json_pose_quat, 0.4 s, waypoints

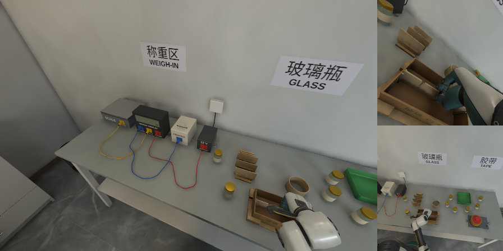R 361 -351 55, 9 -5 -99, 94 -34 10, 0, tips 15 38 124, 24 51 126, 6 52 125, -10 41 59, -21 39 54. Base. Camera 86 2 705, 76 6 -65, 7 -100 0
{"arm": {"position": [0.361, -0.351, 0.055], "rotation": [0.046, 0.817, 0.574, 0.023], "gripper": 0.000, "thumb": [0.015, 0.038, 0.124], "index": [0.024, 0.051, 0.126], "middle": [0.006, 0.052, 0.125], "ring": [-0.010, 0.041, 0.059], "little": [-0.021, 0.039, 0.054]}, "base": [0.000, 0.000, 0.000]}

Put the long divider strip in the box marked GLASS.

{"arm": {"position": [0.361, -0.351, 0.049], "rotation": [0.046, 0.818, 0.574, 0.024], "thumb": [0.016, 0.049, 0.120], "index": [0.022, 0.045, 0.124], "middle": [0.006, 0.048, 0.122], "ring": [-0.010, 0.040, 0.059], "little": [-0.020, 0.039, 0.054]}}
